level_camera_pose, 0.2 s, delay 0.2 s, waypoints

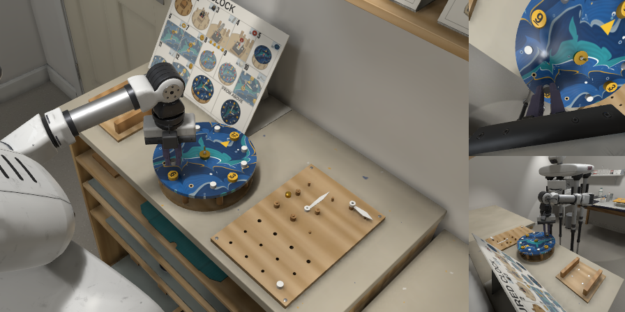R -127 930 896, 1 100 0, 100 -1 9, 13. Base. Camera 1020, 1 72 70, 100 -2 0
R468732474501600500600499509013 B500500500

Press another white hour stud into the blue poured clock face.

R462734480499600500600501509006
